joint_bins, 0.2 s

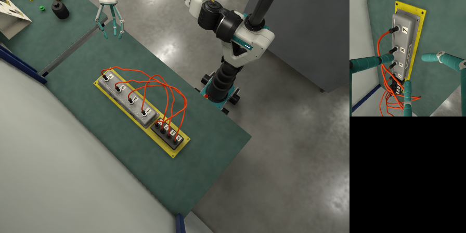R joints 110 111 -80 92 -64 90 6, 388 -564 257, 52 36 -78, -83 42 -36, 60, tips 0 -36 199, 31 18 199, -31 18 199. Torso joints 305. Camera 717 91 1141, -19 -15 -97, -61 79 0

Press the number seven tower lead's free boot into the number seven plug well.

134 128 125 128 126 131 129 87 128 128 128 128 128 128 128 128 128 128
